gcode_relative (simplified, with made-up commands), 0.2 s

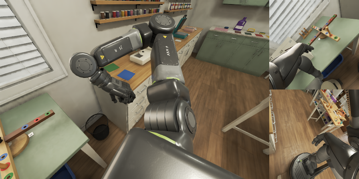R 220 -306 1042, 0 -1 -100, -83 -56 0, 44, tips 15 17 125, 24 76 126, 6 76 125, -10 40 66, -21 39 60. L 399 295 1042, 0 0 -100, -91 42 0, 96, tips 15 12 123, 21 -106 124, 4 -106 125, -13 -107 122, -28 -104 102. Base. Head -62 43. Camera 49 -75 1383, 31 -65 -69, -89 -46 4

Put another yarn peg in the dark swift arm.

T1 G91 G1 X-0.3 Y0.6 Z0.2
T2 G91 G1 X-0.3 Y0.6 Z0.0
M100 (base) 9.5 16.6 -5.5
